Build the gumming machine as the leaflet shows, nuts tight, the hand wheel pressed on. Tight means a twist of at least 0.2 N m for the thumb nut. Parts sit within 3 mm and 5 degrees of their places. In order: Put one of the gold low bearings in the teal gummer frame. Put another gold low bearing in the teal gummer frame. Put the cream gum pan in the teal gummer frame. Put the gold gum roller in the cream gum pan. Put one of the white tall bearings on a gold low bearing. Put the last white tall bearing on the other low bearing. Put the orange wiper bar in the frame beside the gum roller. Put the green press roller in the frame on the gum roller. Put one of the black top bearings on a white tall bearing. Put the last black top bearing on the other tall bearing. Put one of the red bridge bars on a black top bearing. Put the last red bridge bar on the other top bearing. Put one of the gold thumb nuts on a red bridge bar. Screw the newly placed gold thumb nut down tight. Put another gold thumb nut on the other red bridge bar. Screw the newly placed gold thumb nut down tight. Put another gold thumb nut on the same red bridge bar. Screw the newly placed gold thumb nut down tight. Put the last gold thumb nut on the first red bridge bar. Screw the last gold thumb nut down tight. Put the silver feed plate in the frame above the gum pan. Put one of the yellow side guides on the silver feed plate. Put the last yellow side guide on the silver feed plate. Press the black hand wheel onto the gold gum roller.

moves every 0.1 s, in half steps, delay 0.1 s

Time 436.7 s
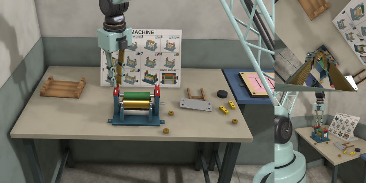C533 R479662523500600500577500563024e541502456

R500500500500488500500
hold
hold
hold
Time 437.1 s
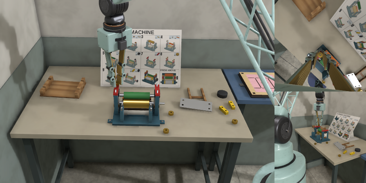C533 R479662523500600500578500562023e541502455

hold
R500500500500522500500
R500498500498544500500
R500498500498550500500
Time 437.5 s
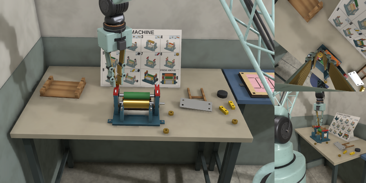C533 R479662523500600500585500553023e541502455

R500498500500550500500
R500498500502550500500
R500498500500550500500
R500498500500532500500
